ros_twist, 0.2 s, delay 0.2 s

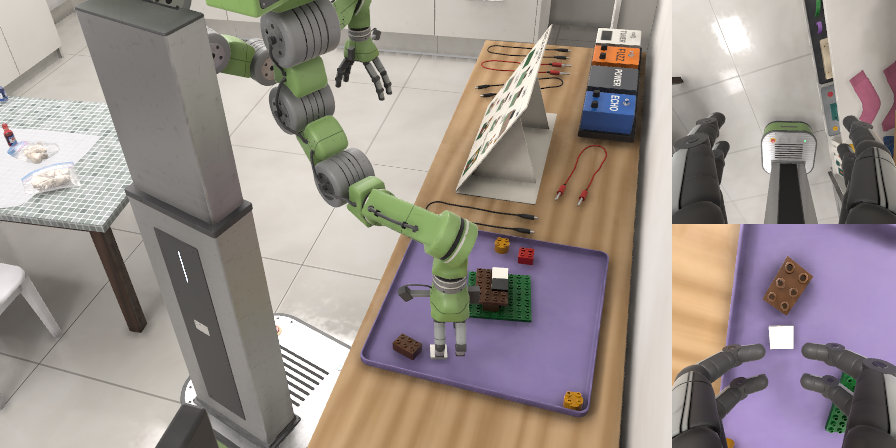R -36 -586 41, -1 0 -100, 83 55 -1, 35, tips 19 -26 131, 18 25 131, -18 25 130, -18 -25 131. L 580 51 107, 0 0 -100, 0 -100 0, 126, tips 18 74 147, 18 -74 147, -18 -74 147, -18 74 147. Base. Camera -808 -1023 1068, 58 51 -64, 61 -79 -9

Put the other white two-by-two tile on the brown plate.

right_twist: {linear: {x: -0.001, y: -0.004, z: -0.024}, angular: {x: 0.00, y: 0.00, z: 0.00}}
right_gripper: {position: 0.035}
right_thumb: {thumb_x: 0.000, thumb_y: 0.000, thumb_z: 0.000}
right_index: {index_x: 0.000, index_y: 0.000, index_z: 0.000}
right_middle: {middle_x: 0.000, middle_y: 0.000, middle_z: 0.000}
right_ring: {ring_x: 0.000, ring_y: 0.000, ring_z: 0.000}
left_twist: {linear: {x: 0.000, y: 0.000, z: 0.000}, angular: {x: 0.00, y: 0.00, z: 0.00}}
left_gripper: {position: 0.126}
left_thumb: {thumb_x: 0.000, thumb_y: 0.000, thumb_z: 0.000}
left_index: {index_x: 0.000, index_y: 0.000, index_z: 0.000}
left_middle: {middle_x: 0.000, middle_y: 0.000, middle_z: 0.000}
left_ring: {ring_x: 0.000, ring_y: 0.000, ring_z: 0.000}
cmd_vel: {linear: {x: 0.000, y: 0.000}, angular: {z: 0.00}}
